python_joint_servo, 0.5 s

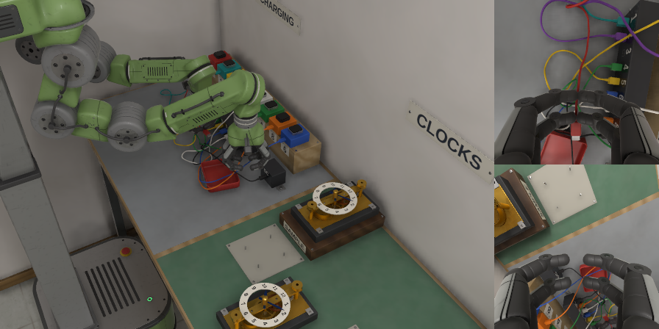R joints 25 -25 83 57 113 156 -68, 427 -360 983, 0 0 -100, -92 40 0, 17, tips 19 -16 131, 18 17 130, -18 16 131, -18 -16 131. L joints -39 -8 68 37 122 129 -4, 442 -30 885, 5 22 -97, 99 9 7, 0, tips 18 8 130, 18 -6 130, -18 -8 131, -18 8 131. Torso joints 760. Base. Camera -88 -1292 1966, 36 64 -68, 87 -49 -1
right.servo_j([0.437, -0.434, 1.451, 0.999, 1.978, 2.715, -1.185])
right.gripper.move(0.017)
right.move_thumb(0.019, -0.016, 0.131)
right.move_index(0.018, 0.017, 0.130)
right.move_middle(-0.018, 0.016, 0.131)
right.move_ring(-0.018, -0.016, 0.131)
left.servo_j([-0.681, -0.133, 1.190, 0.637, 2.125, 2.248, -0.068])
left.gripper.move(0.000)
left.move_thumb(0.018, 0.008, 0.130)
left.move_index(0.018, -0.006, 0.130)
left.move_middle(-0.018, -0.008, 0.131)
left.move_ring(-0.018, 0.008, 0.131)
torso.move(0.760)
base.move(0.000, 0.000, 0.000)

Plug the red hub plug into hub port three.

right.servo_j([0.437, -0.434, 1.450, 1.000, 1.978, 2.715, -1.184])
right.move_thumb(0.019, -0.017, 0.131)
right.move_middle(-0.018, 0.015, 0.131)
right.move_ring(-0.018, -0.016, 0.130)
left.servo_j([-0.673, -0.139, 1.205, 0.636, 2.125, 2.277, -0.069])
left.move_thumb(0.018, 0.006, 0.129)
left.move_index(0.018, -0.004, 0.129)
left.move_middle(-0.018, -0.004, 0.128)
left.move_ring(-0.018, 0.004, 0.129)
